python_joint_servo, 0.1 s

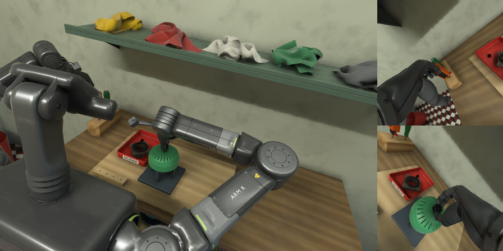R joints 115 34 -88 123 68 -79 72, 450 -38 184, 8 0 -100, 94 35 7, 20, tips 14 31 123, 24 65 125, 7 66 125, -10 43 56, -22 41 51. L joints 106 71 -66 103 80 -88 31, 500 377 254, 0 0 -100, -100 0 0, 69, tips 15 -5 124, 21 -89 125, 5 -89 125, -12 -89 122, -27 -91 109. Torso joints 201. Base. Camera -126 -300 711, 79 24 -56, 36 -93 11
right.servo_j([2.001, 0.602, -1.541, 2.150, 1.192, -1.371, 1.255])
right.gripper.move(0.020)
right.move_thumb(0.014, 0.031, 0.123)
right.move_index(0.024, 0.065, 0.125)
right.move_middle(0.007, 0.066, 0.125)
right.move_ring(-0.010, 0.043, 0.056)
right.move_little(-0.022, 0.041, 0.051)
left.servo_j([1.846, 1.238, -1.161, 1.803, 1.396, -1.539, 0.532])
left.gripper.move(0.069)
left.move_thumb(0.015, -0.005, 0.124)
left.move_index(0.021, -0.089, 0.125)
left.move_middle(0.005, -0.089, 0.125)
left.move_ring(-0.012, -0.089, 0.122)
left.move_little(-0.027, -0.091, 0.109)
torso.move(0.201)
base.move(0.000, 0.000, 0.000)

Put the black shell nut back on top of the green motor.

right.servo_j([2.053, 0.429, -1.590, 2.095, 1.196, -1.680, 1.784])
right.gripper.move(0.004)
right.move_thumb(0.016, 0.048, 0.118)
right.move_index(0.022, 0.055, 0.122)
right.move_middle(0.006, 0.056, 0.122)
right.move_ring(-0.010, 0.044, 0.055)
right.move_little(-0.021, 0.041, 0.052)
left.servo_j([1.845, 1.237, -1.162, 1.803, 1.395, -1.538, 0.533])
left.gripper.move(0.070)
left.move_thumb(0.014, -0.004, 0.124)
left.move_ring(-0.012, -0.090, 0.122)
left.move_little(-0.028, -0.091, 0.109)
